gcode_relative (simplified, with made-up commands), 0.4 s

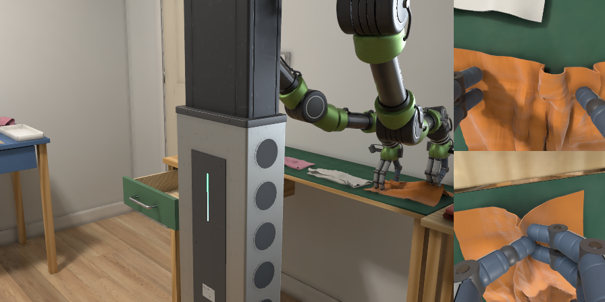R 726 -82 842, -1 0 -100, -100 4 1, 0, tips 0 -3 140, 12 6 143, -12 7 144. L 720 94 798, -5 -1 -100, 100 2 -5, 92, tips 0 56 145, 12 -53 147, -12 -54 146. Base. Camera -820 -828 1337, 63 74 -24, 76 -64 0

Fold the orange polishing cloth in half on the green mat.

T2 G91 G1 X0.7 Y0.3 Z9.1 A0.2 B-0.4 C0.0 S93.4
T2 M100 (thumb) 0.0 -4.1 0.5
T2 M100 (index) 0.0 2.3 0.0
T2 M100 (middle) 0.0 2.8 0.0
